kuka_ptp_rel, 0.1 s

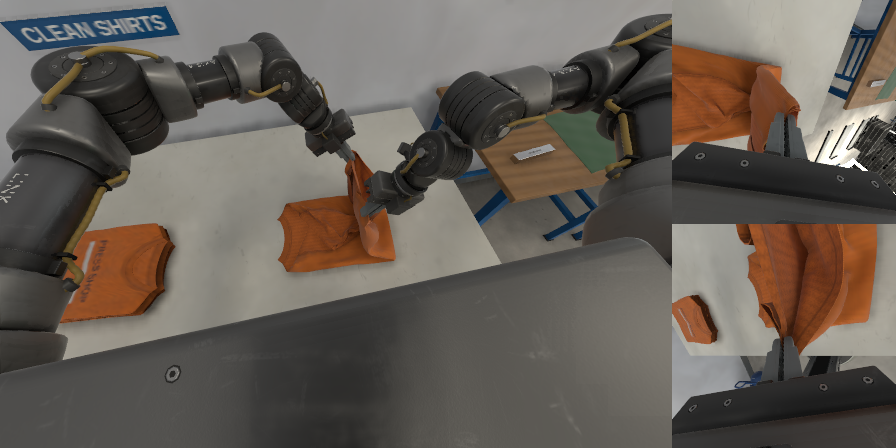R joints 92 44 -100 142 -57 -17 6, 376 -145 256, 13 45 -89, -4 -89 -45, 3. L joints 90 -3 -100 69 -51 15 -16, 552 -143 254, -5 -53 -85, -5 -85 53, 3. Torso joints 852. Base. Head -12 62. Camera 112 -14 729, 46 -10 -88, -21 -98 0

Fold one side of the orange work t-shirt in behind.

R: PTP_REL {A1 0.10, A2 0.04, A3 -0.02, A4 0.25, A5 -0.09, A6 -0.15, A7 0.37}
R: GRIP(0.0)
L: PTP_REL {A1 0.00, A2 -0.14, A3 -0.01, A4 -0.08, A5 0.00, A6 0.05, A7 -0.07}
L: GRIP(2.8)
